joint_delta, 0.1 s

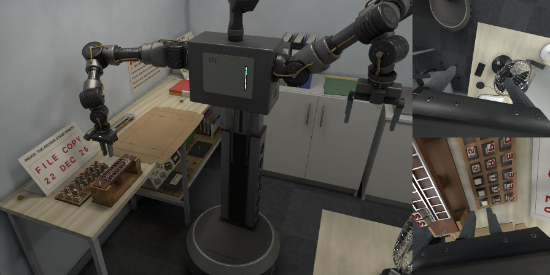R joints 89 79 -121 113 -61 -12 -61, 335 -514 107, -1 0 -100, 4 -100 0, 25. L joints 0 133 7 110 -77 42 118, 353 524 502, 0 0 -100, 0 100 0, 110. Torso joints 821. Base. Camera 1315 448 976, -77 -36 -52, -41 91 -2

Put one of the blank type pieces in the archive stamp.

R437478485452581487465500 L501500500501500500501500 B500500500
